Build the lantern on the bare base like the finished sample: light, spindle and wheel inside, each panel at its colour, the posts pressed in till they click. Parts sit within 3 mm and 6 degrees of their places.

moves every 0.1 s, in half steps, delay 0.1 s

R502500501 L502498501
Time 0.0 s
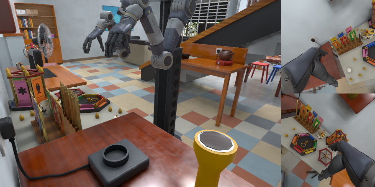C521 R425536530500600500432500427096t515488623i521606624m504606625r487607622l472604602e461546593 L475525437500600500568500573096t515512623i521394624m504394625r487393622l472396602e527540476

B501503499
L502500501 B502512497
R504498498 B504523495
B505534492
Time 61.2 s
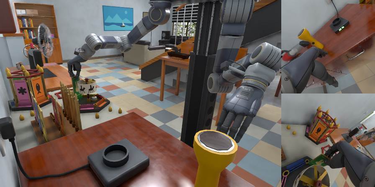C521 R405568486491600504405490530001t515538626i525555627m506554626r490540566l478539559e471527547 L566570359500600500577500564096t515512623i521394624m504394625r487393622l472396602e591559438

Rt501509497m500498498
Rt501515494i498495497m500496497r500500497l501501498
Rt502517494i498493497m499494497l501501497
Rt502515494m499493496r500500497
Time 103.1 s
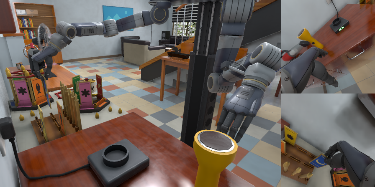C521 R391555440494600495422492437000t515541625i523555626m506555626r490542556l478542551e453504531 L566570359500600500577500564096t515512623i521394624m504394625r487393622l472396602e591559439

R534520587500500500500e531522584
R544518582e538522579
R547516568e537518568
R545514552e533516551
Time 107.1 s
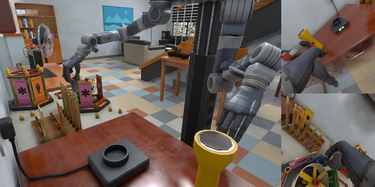C521 R409568467496600494433493426008t515537625i523560626m506559625r490543556l478542551e468512557 L566570359500600500577500564096t515512623i521394624m504394625r487393622l472396602e591559438

Ri500499500r500498507l501498506
Rr500499504l500499503
Rr500500504l500500503
Rr500500502l500500502
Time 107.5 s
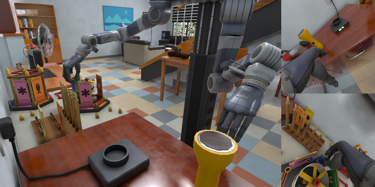C521 R409568467495600494433493426008t515535625i523559626m506558625r490541562l478540556e468512557 L566570359500600500577500564096t515512623i521394624m504394625r487393622l472396602e591559438

Rr500500502
Rr500500502
Rr500500502l500500501
Rr500499501
Rr500499501
Rl501499501
hold
Rt500497500i500503500m500503500
Rt500495500i500504500m500505500
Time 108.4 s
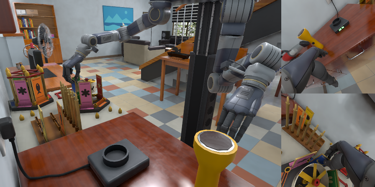C521 R409567467495600494433493426008t515535625i523559626m506558625r490540566l479539560e468512557 L566570359500600500577500564096t515512623i521394624m504394625r487393622l472396602e591559438

Rm500504500
hold
hold
hold
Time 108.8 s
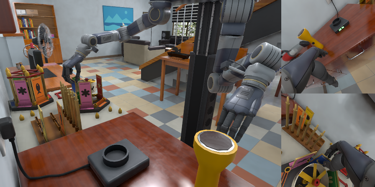C521 R409567467495600494433493426017t515531625i523562626m506563625r490540566l479539560e468512557 L566570359500600500577500564096t515512623i521394624m504394625r487393622l472396602e591559438

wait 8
R503486500e494486500
R503472500
R504458493
R506448481i500501500m500501500
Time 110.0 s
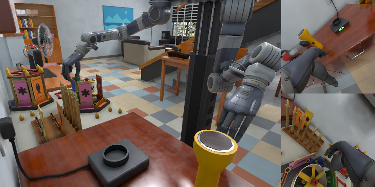C521 R409562467495600494433492426017t515531625i523562626m506563625r490540566l479539560e467509558 L566570360500600500577500564096t515512623i521394624m504394625r487393622l472396602e591558439

R505444457502502501500
R507448433502504501500e459472452
R508458413500504500500e453472434
R508468404500506500500e455478420
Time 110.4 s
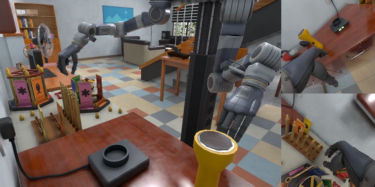C521 R410551453495600495431493428018t515531625i523563626m506563625r490540566l479539560e459503548 L566570359500600500577500564096t515512623i521394624m504394625r487393622l472396602e591559439

R507478401500506500500e461486412
R507488399500506500500e468490408
R509496400499506502500e475492403
R512504400499506502500
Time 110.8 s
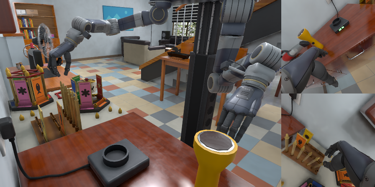C521 R411549430495600495428493431018t515531625i523563626m506564625r490540566l479539560e452500528 L566570359500600500577500564096t515512623i521394624m504394625r487393622l472396602e591559439

R516514401500506500500
R519524403502506501500
R524530410500506503500e508506407
R530534418499506502500e514508418
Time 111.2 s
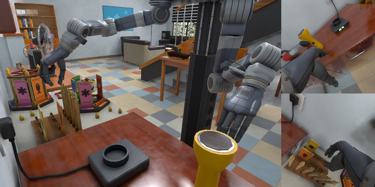C521 R415554409495600496425494434018t515531625i523563626m506564625r490540566l479539560e452501506 L566570359500600500577500564096t515512623i521394624m504394625r487393622l472396602e591559439

R533534436e516510432
R530532455499502502500
R522524474
R514514486
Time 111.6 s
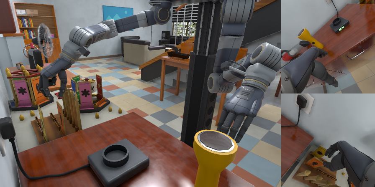C521 R421561397494600496423493436018t515531625i523563626m506564625r490540566l479539560e455504495 L567570359500600500577500564096t515512623i521394624m504394625r487393622l472396602e591559439

R507506495
hold
hold
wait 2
R502508504
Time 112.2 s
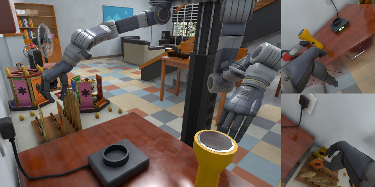C521 R422562396494600496423493436018t515531625i523563626m506564625r490540566l479539560e455504494 L567570359500600500577500564096t515512623i521394624m504394625r487393622l472396602e591559439

R503520505t500506500i500495500m500496500
R503526505t500507500i500494500m500495500
R503526505i500494500m500495500
R502520504t500506500i500493500m500495500
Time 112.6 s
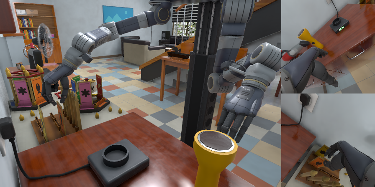C521 R422567397494600496423493436009t515536625i523559626m506560625r490540566l479539560e456507494 L567570359500600500577500564096t515512623i521394624m504394625r487393622l472396602e591559439

R500514503t500506500i500493500m500495500
R502506501498502499500t500506500i500494500m500495500
Rt500502499i500498499m500494500
R502498501500500500500t501507498i499495498m500498499
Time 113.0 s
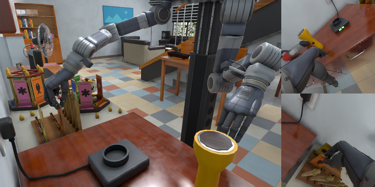C521 R422569397495600495423493437001t515539626i524554627m506555626r490540566l479539560e457508494 L567570359500600500577500564096t515512623i521394624m504394625r487393622l472396602e591559439

Rt501513495i498493497m500497497r500500498l500500498
R502500501t502520492i499493497m500496496r500500497
Rl501500497
R503496503t502518493i499493497r500500497
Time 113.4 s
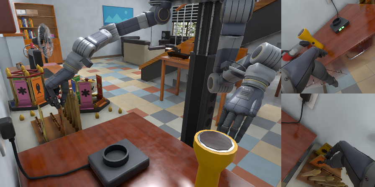C521 R422569397495600496423493437000t515539625i524552626m507553624r490540564l479539558e457508494 L567570359500600500577500564096t515512623i521394624m504394625r487393622l472396602e591559439

R503486503r500500497l501501497
R502470501e493480499
R500444500m499497499r500500497l500500498
R500420503r500500497l500500498
